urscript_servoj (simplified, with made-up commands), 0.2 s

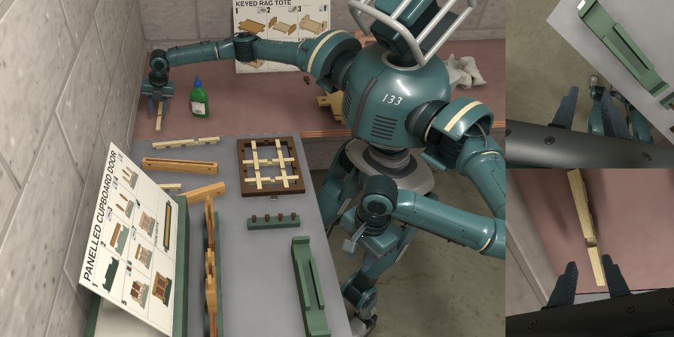R joints 50 72 -51 47 81 -73 93, 423 -698 908, 15 -8 -99, -84 52 -17, 35. L joints 89 62 -78 118 -86 100 -124, 394 261 1060, 0 0 -100, 0 -100 0, 32. Torso joints 440. Base. Camera 917 564 1871, -43 -58 -69, -81 59 1
right: servoj([0.8726, 1.2612, -0.8852, 0.8148, 1.4210, -1.2739, 1.6218])
right: rq_move(174)
left: servoj([1.5538, 1.0872, -1.3679, 2.0564, -1.4933, 1.7406, -2.1674])
left: rq_move(180)
set_torso([0.440])
set_base([0.000, 0.000, 0.0000])

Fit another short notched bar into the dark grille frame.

right: servoj([0.8651, 1.2552, -0.8868, 0.8072, 1.4190, -1.2637, 1.6197])
set_base([0.000, 0.000, -0.0001])
